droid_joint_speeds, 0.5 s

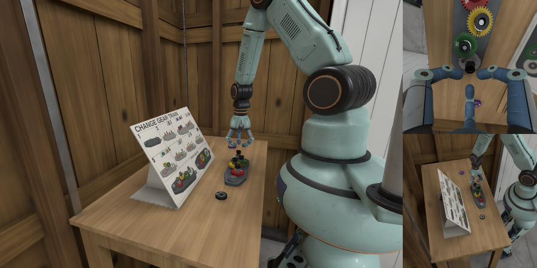R joints 43 30 128 10 18 -33, 271 -261 92, 0 0 -100, 95 -33 0, 29, tips 0 -22 132, 19 11 132, -20 11 132. Torso joints 320. Base. Camera 154 580 404, 33 -90 -29, -94 -34 -2

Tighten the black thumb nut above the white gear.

[0.00, 0.00, 0.00, 0.00, 0.00, 0.00, 0.32, 0.000, -0.084, 0.034, 0.076, 0.043, 0.034, -0.076, 0.044, 0.033, 0.000, 0.000, 0.000, 0.000]
